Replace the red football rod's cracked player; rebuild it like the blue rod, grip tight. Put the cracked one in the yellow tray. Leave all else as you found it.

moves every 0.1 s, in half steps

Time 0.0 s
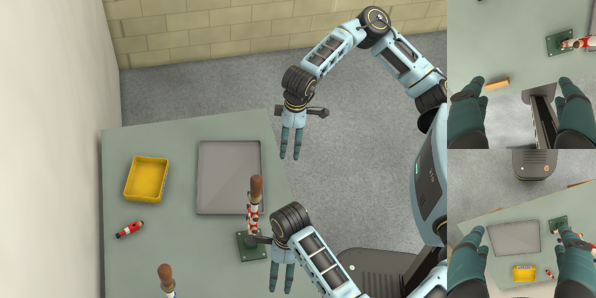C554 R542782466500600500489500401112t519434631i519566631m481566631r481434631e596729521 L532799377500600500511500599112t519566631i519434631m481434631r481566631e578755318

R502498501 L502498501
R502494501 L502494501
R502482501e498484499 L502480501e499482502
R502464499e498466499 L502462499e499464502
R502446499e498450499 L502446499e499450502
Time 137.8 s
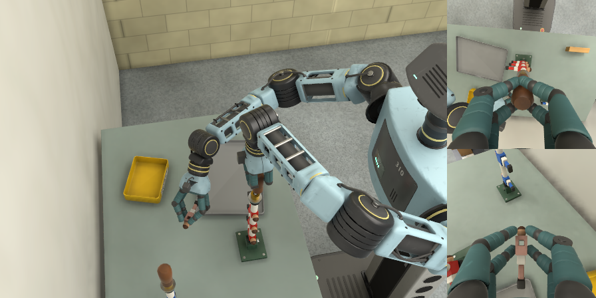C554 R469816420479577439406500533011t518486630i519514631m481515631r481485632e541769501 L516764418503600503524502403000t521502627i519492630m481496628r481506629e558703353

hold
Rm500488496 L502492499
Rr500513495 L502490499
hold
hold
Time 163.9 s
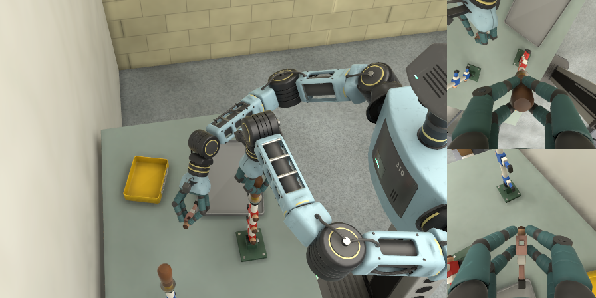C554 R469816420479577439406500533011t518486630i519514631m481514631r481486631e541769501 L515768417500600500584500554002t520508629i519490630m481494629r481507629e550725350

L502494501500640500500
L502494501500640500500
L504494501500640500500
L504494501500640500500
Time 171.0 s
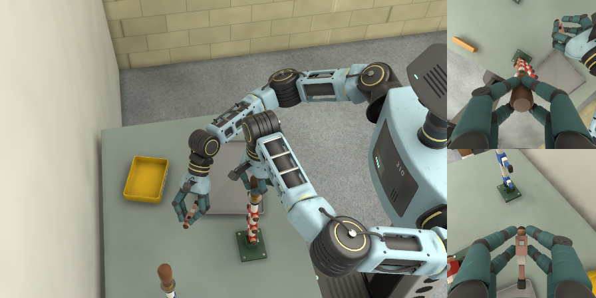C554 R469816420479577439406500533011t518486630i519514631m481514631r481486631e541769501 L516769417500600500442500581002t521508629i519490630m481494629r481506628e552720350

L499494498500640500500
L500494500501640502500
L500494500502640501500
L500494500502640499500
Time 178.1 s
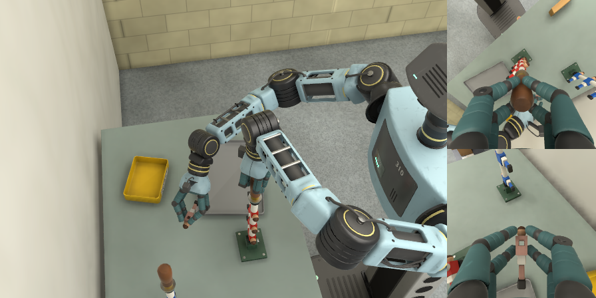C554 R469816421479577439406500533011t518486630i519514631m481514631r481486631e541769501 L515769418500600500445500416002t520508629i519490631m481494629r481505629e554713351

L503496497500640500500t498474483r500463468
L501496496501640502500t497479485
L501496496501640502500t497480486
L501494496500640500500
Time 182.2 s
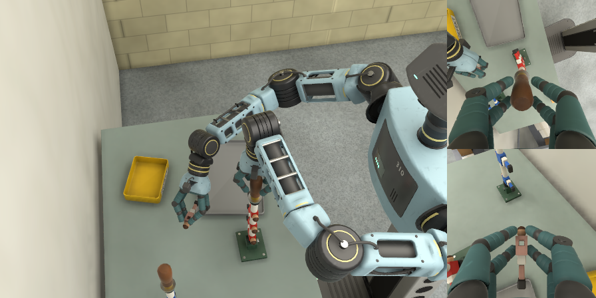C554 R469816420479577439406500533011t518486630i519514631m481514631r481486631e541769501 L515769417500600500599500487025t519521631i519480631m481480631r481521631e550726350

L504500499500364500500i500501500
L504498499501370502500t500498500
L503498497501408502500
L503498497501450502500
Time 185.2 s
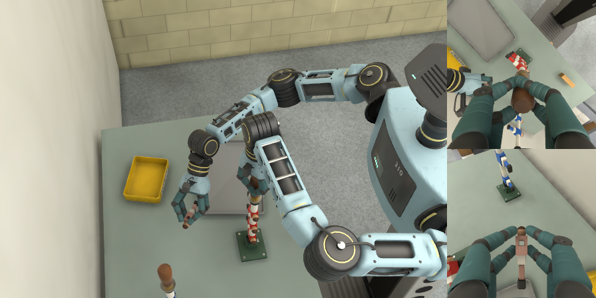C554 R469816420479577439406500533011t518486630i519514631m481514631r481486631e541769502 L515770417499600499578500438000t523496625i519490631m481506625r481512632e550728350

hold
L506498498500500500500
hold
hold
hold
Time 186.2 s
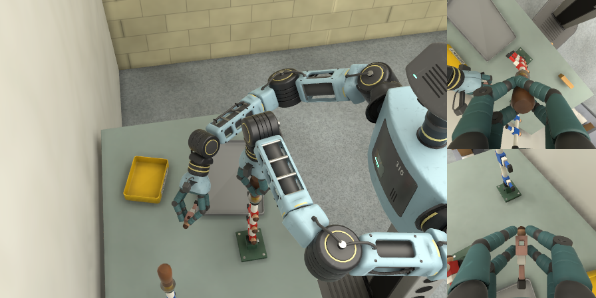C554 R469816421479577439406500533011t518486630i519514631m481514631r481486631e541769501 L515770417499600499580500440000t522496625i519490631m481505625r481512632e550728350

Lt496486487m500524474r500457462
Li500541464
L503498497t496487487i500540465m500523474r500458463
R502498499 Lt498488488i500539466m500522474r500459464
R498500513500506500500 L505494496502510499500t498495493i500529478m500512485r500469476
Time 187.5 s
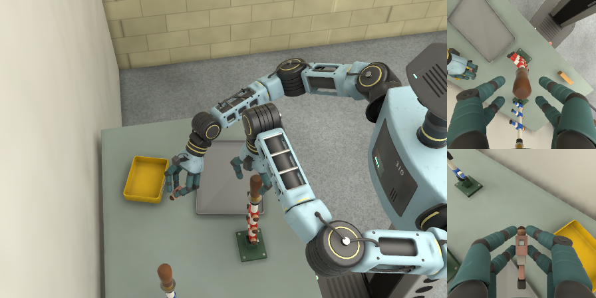C554 R458821448457577452425500567011t518486630i519514631m481514631r481486631e548768513 L515761417499600500577500436050t519533630i519467632m481465630r481532632e550723351

R457518612500550500500 L523442459t500496501i500503500r500498500e515458468
R457518612500550500500 L536462434e518476436
R459518613501548502500 L546478411i500502500m500502501e529478410
R461518610502546501500 L554486396m500502500r500499499e539482394
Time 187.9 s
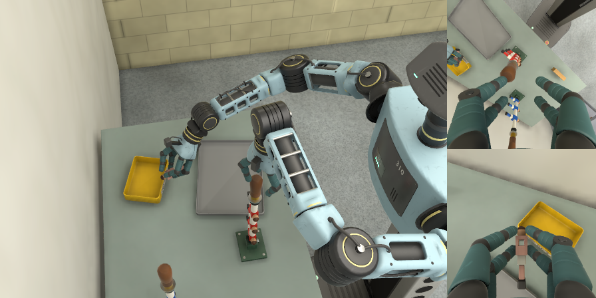C554 R450825468446577466447501585011t518486630i519514631m481514631r481486631e550767515 L520753408499600500577501436044t519530631i519470632m481470631r481530632e554717342

R461516604502546501500 L560490388e544492392
R466512588502538501500 L561492391t500499500e548502397
R474510566501530502500 L556494397i500501499m500501500r500499500
R487506540500518500500 L545494415r500499500
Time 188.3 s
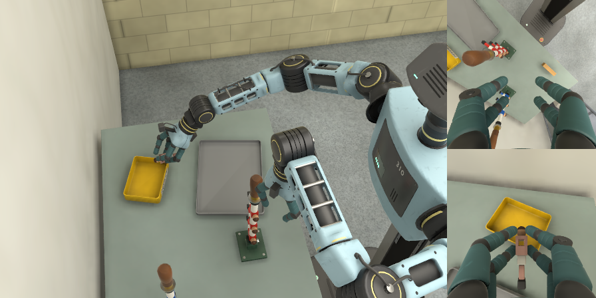C554 R444827483440577478466500594011t518486630i519514631m481514631r481486631e550767515 L528752392498600500577501436042t519529631i519471632m481471631r481529631e562717323

R495502518 L534496435
L521498460
hold
hold
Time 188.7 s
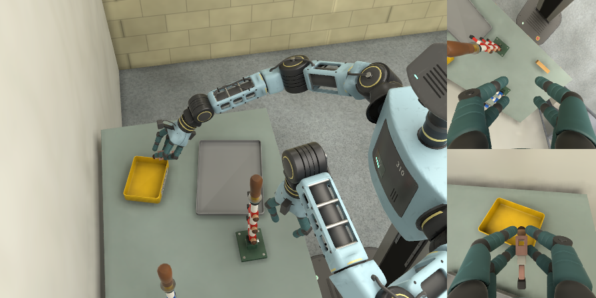C554 R443828486439577482472500596011t518486630i519514631m481514631r481486631e549768515 L533751382499600500577501436041t519529631i519472631m481471631r481529631e567718316

hold
hold
hold
hold
B501500500
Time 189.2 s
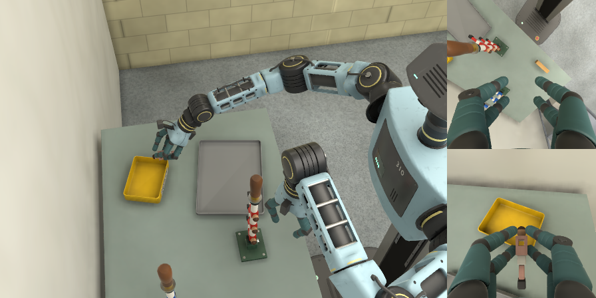C554 R443828486439577482472500596011t518486630i519514631m481514631r481486631e549768515 L533751382499600500577500436041t519529631i519472631m481471631r481529631e567718316

B503501500
B504502500
L501500498 B505502500
B506502500
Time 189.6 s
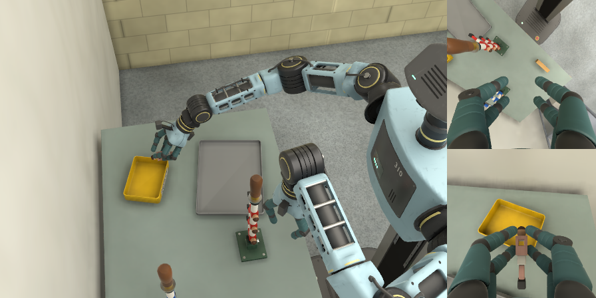C554 R442828486439577482472500596011t518486630i519514631m481514631r481486631e548768514 L532751381499600500577500436041t519529631i519472631m481471631r481529631e565718316

B508503500
B509504500
B509504500
B509503500
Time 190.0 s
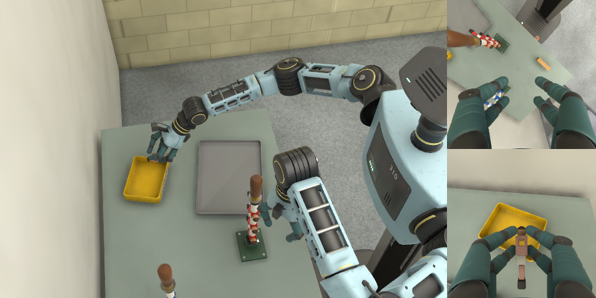C554 R438828484439577482472500596011t518486630i519514631m481514631r481486631e545768512 L529751379499600500577500436041t519529631i519472631m481472631r481529631e562718313

B510503500
B510504500
B509504500
B509504500
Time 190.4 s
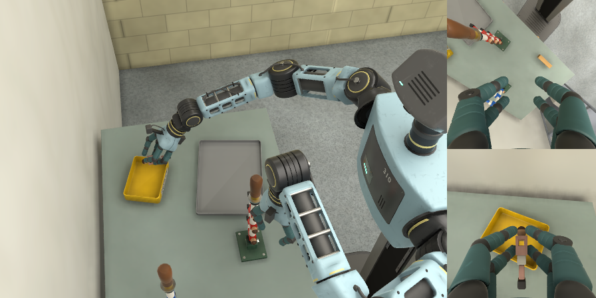C554 R434828481439577482472500596011t518486630i519514631m481514631r481486631e541768510 L525751377499600500577500436041t519529631i519472631m481471631r481529631e558718311

B509503500
B508503500
B507503500
B505502500
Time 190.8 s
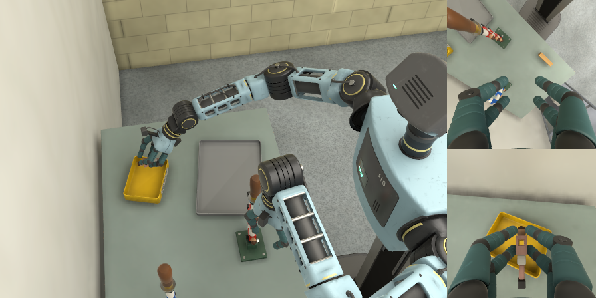C554 R431828479439577482472500596011t518486630i519514631m481514631r481486631e538768508 L522751375499600500577500436041t519529631i519472631m481472631r481529631e555718309

B504501500
B503501500
hold
B501501500
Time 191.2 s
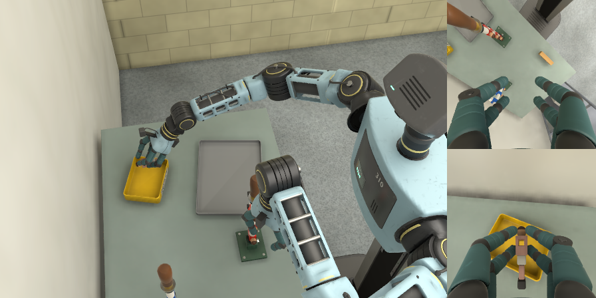C554 R430828479439577482472500596011t518486630i519514631m481514631r481486631e537768507 L520751374499600500577500436041t519529631i519472631m481472631r481529631e554718309

B502501500
B504502500
B507502500
B508503500
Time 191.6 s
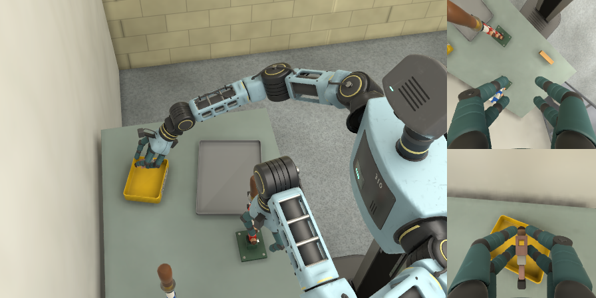C554 R429828478439577482472500596011t518486630i519514631m481514631r481486631e535768506 L519751373499600500577500436041t519529631i519472631m481472631r481529631e552718308

B509503500
B509503500
B508503501
B507503501
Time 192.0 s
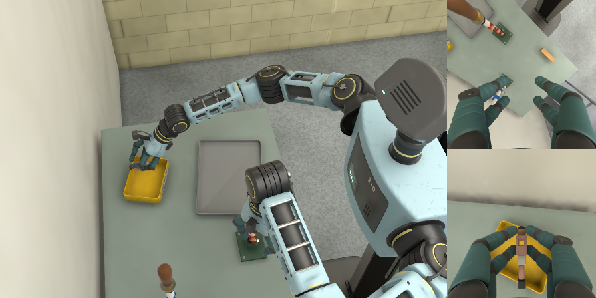C554 R425828476439577482472500596011t518486630i519514631m481514631r481486631e532768504 L515751371499600500577500436041t519529631i519472631m481472631r481529631e549718306

B505502500
hold
hold
hold
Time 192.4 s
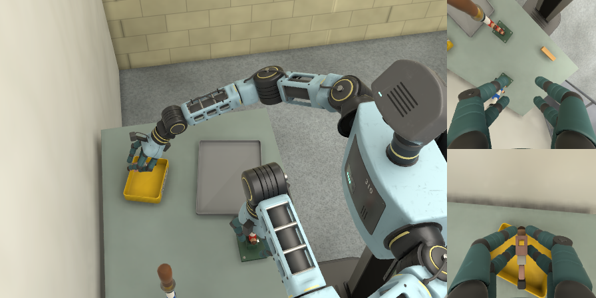C554 R424828475439577482472500596011t518486630i519514631m481514631r481486631e530768503 L514751370499600500577500436041t519529631i519472631m481471631r481529631e548718305

hold
hold
hold
R505512496
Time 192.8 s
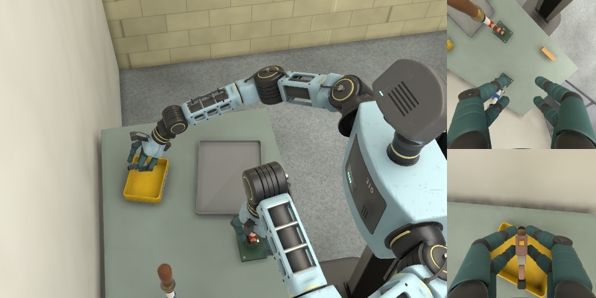C554 R424828475439577482472500596011t518486630i519514631m481514631r481486631e530768503 L514751370499600500577500436041t519529631i519472631m481471631r481529631e548718305

R507528496500498500500
R511554495501496502500
R511572495501496502500
R511578495
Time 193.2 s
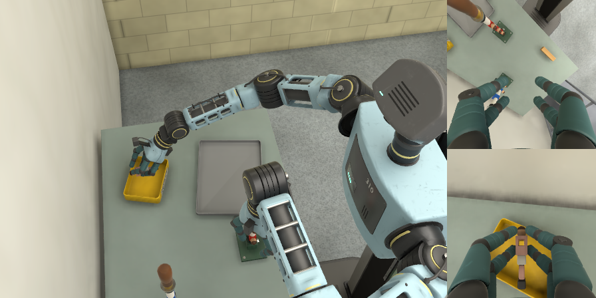C554 R425836474439577481470500595011t518486630i519514631m481514631r481486631e530771501 L514751370499600500577500436041t519529631i519472631m481472631r481529631e548718305

R507574496
R506556498
R504540499
R504520499
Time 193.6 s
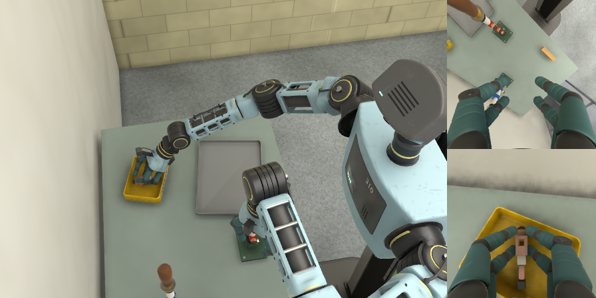C554 R425847474439577480470500595011t518486630i519514631m481514631r481486631e530775496 L514751370499600500577500436041t519529631i519472631m481471631r481529631e548718305

hold
hold
R502500499
R502500499
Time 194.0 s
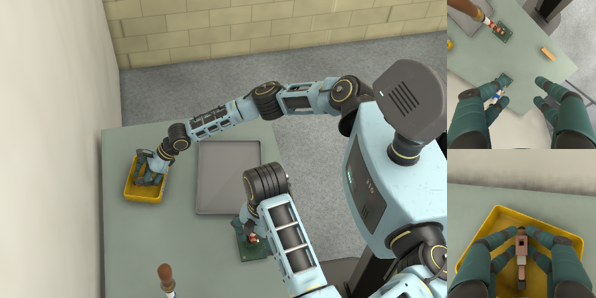C554 R426848474439577481470500595011t518486630i519514631m481514631r481486631e529775495 L515751370499600500577500436041t519529631i519472631m481472631r481529631e548718305

hold
hold
Rt500487500i500513500m500476483r500524483
Rt500486500i500514500m500480485r500520485
Rm500483487r500517487
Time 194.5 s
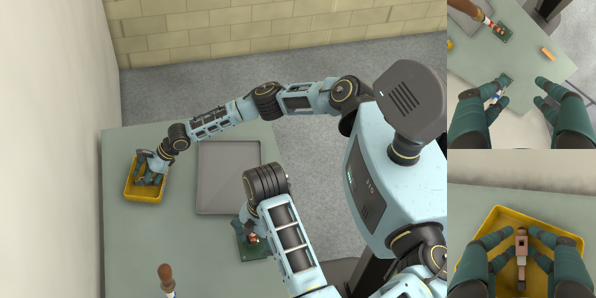C554 R426848474439577481470500595028t518477631i519522631m481514629r481486629e529776495 L514751370499600500577500436041t519529631i519472631m481471631r481529631e548718305

R502494499t500495500m500485489r500515489
R502478499i500503500m500487492r500513492
R504456499m500489494r500510494
R506428498m500491496r500508496
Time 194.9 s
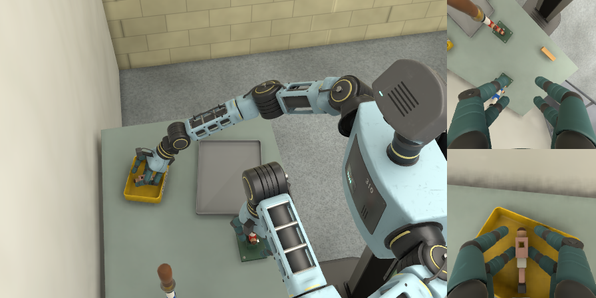C554 R425846474439577481470500595039t518472631i519528631m481515627r481485627e530775496 L514751370499600500577500436041t519529631i519472631m481471631r481529631e548718305

R514408498m500493498r500506498
R534406496m500496499r500504499e526458565
R563416495m500498500r500502500
R590434493m500500501r500500501
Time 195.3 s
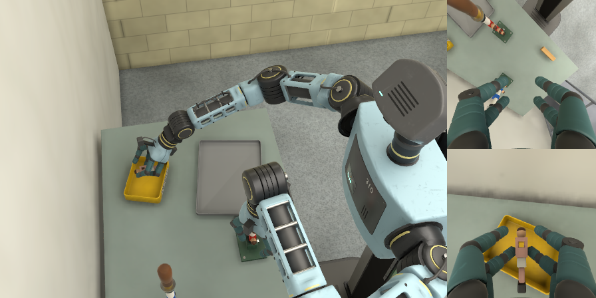C554 R430831474438576481470500595039t518472631i519528631m481516627r481484627e534768507 L514751370499600500577500436041t519529631i519472631m481472631r481529631e548718305

R606450490m500502501r500497502
R598464491m500504502r500495503
R577474491m500507502r500494502
R546484494499498498500m500509502r500492502
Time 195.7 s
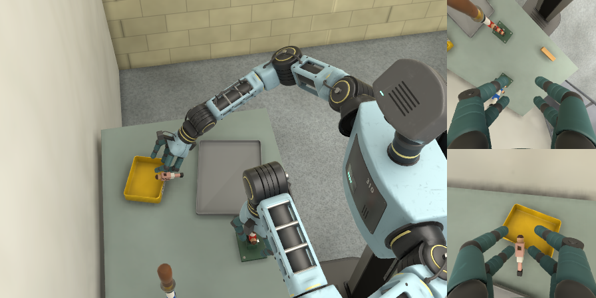C554 R445824473438576481470499595039t518472631i519528631m481519629r481480630e545762518 L515751370499600500577500436041t519529631i519472631m481471631r481529631e548718305

Rm500508502r500492501
Rm500506501r500494501
hold
hold
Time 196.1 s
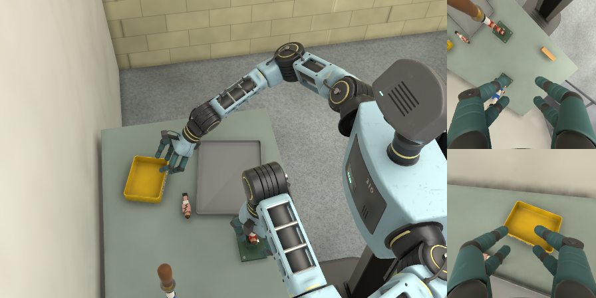C554 R448823472439577481470500595039t518472631i519528631m481527631r481473631e546760520 L514751370499600500577500436041t519529631i519472631m481471631r481529631e548718305

hold
hold
hold
R505500494500494500500t500501500i500498500m500498500r500502500
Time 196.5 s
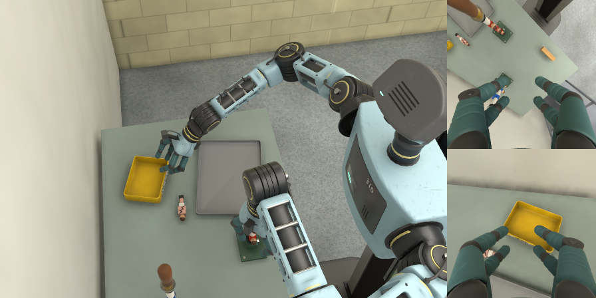C554 R448823472439577481470500595039t518472631i519528631m481528631r481472631e546760520 L514751370499600500577500436041t519529631i519472631m481472631r481529631e548718305

R505502490500486500500t500504500i500492499m500493499r500507499
R509504483500476500500t500501500i500497500m500497500r500503500
R512504478500468500500t500505499i500492498m500493498r500508498
R515506473500460500500t500499500i500502500m500502500r500498500
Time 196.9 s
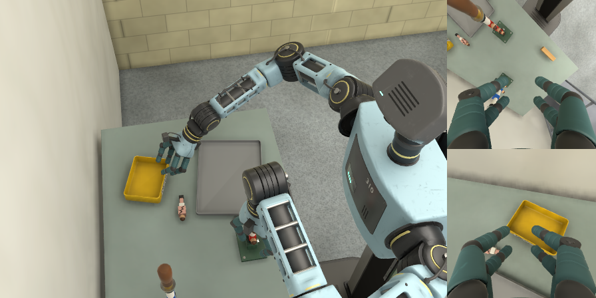C554 R449824470442577474459500591032t518475630i519523631m481523630r481477631e546760520 L514751370499600500577500436041t519529631i519472631m481472631r481529631e548718305

R516506470500456500500m500503501
R515506468500454500500
R513506469500454500500
R515508468500454500500
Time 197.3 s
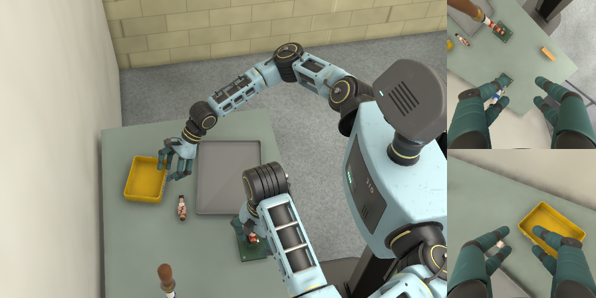C554 R451825465451577460437500578035t518474631i519525631m481526631r481475631e545761519 L514751370499600500577500436041t519529631i519472631m481472631r481529631e548718305

R515508468501454502500i500501500
R515508468501454502500
R515508468500454500500
R515506468500454500500e476516476
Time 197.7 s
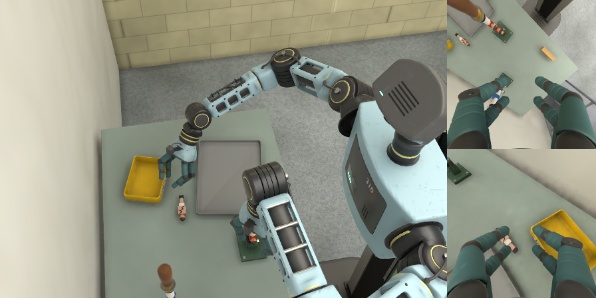C554 R454827459463577448419500558036t518474631i519526631m481526631r481475631e543763516 L514751370499600500577500436041t519529631i519472631m481472631r481529631e548718305

R513506469498454501500e473516473
R515506466498452501500
R515508466500452500500
R515506466500454500500
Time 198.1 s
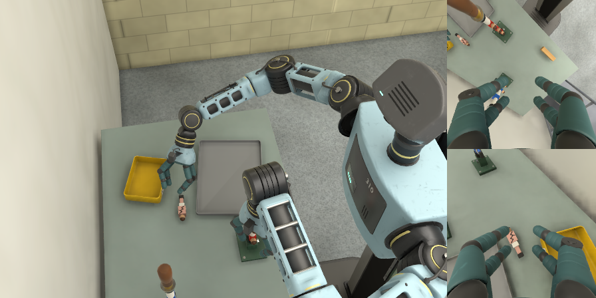C554 R456829454478577439406500534036t518474631i519526631m481526631r481475631e538766512 L514751370499600500577500436041t519529631i519472631m481471631r481529631e548718305

R515506468500454500500
R515508468500454500500
R513512467500456500500
R513520469500460500500
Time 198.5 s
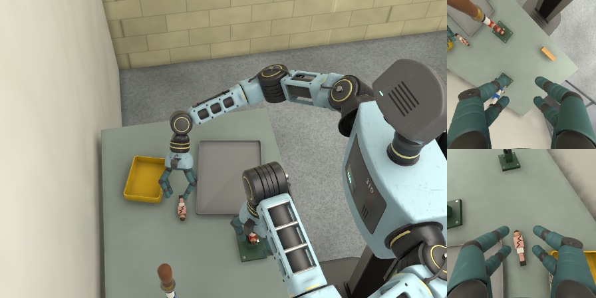C554 R459830448495576436400500507036t518474631i519526631m481526631r481475631e533769505 L514751370499600500577500436041t519529631i519472631m481471631r481529631e548718305

R511530474500466500500
R509538483502474501500
R507542489502484501500
R505532494
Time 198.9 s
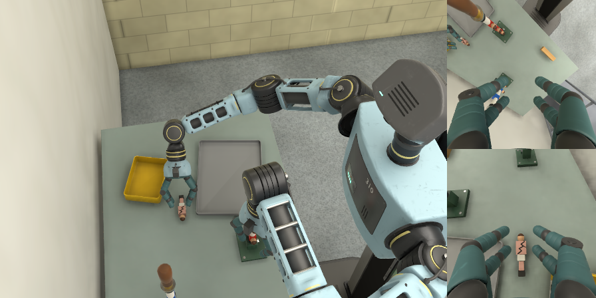C554 R460836445506577436400500490036t518474631i519526631m481526631r481475631e529772497 L514751370499600500577500436041t519529631i519472631m481471631r481529631e548718305

hold
R502504499500500500500
hold
hold
